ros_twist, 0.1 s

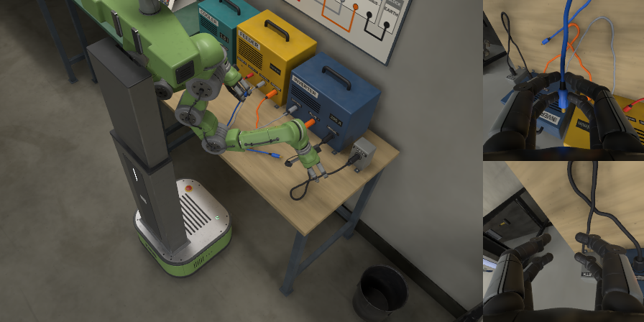R 333 -551 969, 29 -40 -87, 47 85 -23, 36, tips 18 -26 147, 18 26 146, -18 26 146, -18 -26 146. L 325 -119 1071, 31 -39 -86, 7 92 -39, 3, tips 18 7 147, 18 -12 147, -18 -13 146, -18 13 146. Base. Camera -536 -1037 2337, 40 43 -81, 74 -67 1

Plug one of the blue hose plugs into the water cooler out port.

right_twist: {linear: {x: 0.000, y: 0.000, z: 0.000}, angular: {x: 0.00, y: 0.00, z: 0.00}}
right_gripper: {position: 0.036}
right_thumb: {thumb_x: 0.000, thumb_y: 0.000, thumb_z: 0.000}
right_index: {index_x: 0.000, index_y: 0.000, index_z: 0.000}
right_middle: {middle_x: 0.000, middle_y: 0.000, middle_z: 0.000}
right_ring: {ring_x: 0.000, ring_y: 0.000, ring_z: 0.000}
left_twist: {linear: {x: 0.000, y: 0.000, z: 0.000}, angular: {x: 0.00, y: 0.00, z: 0.00}}
left_gripper: {position: 0.000}
left_thumb: {thumb_x: 0.000, thumb_y: 0.000, thumb_z: 0.000}
left_index: {index_x: 0.000, index_y: 0.000, index_z: 0.000}
left_middle: {middle_x: 0.000, middle_y: 0.000, middle_z: 0.000}
left_ring: {ring_x: 0.000, ring_y: 0.000, ring_z: 0.000}
cmd_vel: {linear: {x: 0.006, y: 0.045}, angular: {z: 0.00}}
